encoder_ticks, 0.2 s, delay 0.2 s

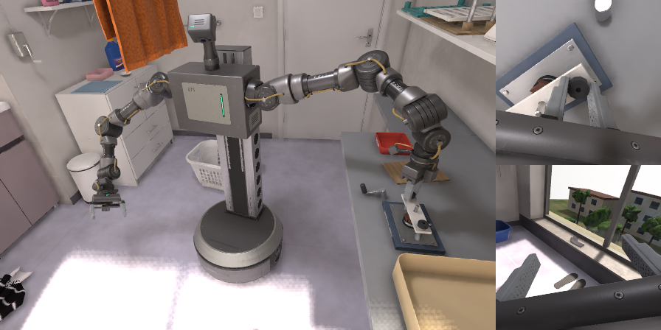R joints 35 56 -86 80 30 35 -142, 538 -302 707, 60 80 -7, 74 -52 41, 110. L joints 6 110 -34 69 -71 28 123, 248 800 906, 0 0 -100, -83 55 0, 27. Torso joints 631. Base. Camera 1077 644 1514, -74 -37 -56, -41 91 -7
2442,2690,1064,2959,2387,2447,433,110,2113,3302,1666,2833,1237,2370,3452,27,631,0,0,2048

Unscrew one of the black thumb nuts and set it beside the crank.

2442,2689,1064,2959,2387,2447,434,110,2114,3302,1665,2835,1238,2370,3453,42,631,0,0,2048
